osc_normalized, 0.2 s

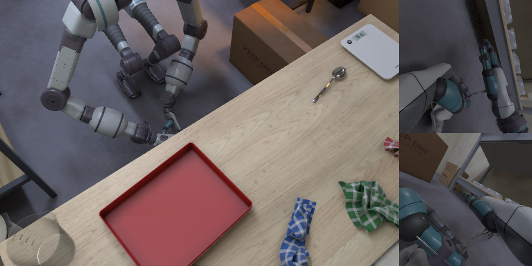R 611 -99 79, 31 33 -89, 63 63 46, 35, tips 73 128 92, 37 177 119, 7 190 126. L 523 -144 91, 44 -90 -3, -75 -38 54, 0, tips 22 -46 153, 30 -66 154, 7 -63 152. Base. Camera 1401 -523 1790, -41 29 -87, 58 82 0

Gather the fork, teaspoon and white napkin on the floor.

[0.000, 0.000, 0.000, 0.000, 0.000, 0.000, 0.41, 0.009, 0.000, -0.005, 0.000, 0.000, 0.000, 0.000, 0.000, 0.000, 0.000, 0.000, 0.000, 0.000, 0.000, 0.000, 1.00, 0.000, 0.000, 0.000, 0.000, 0.000, 0.000, 0.000, 0.000, 0.000, 0.000, 0.000, 0.000]
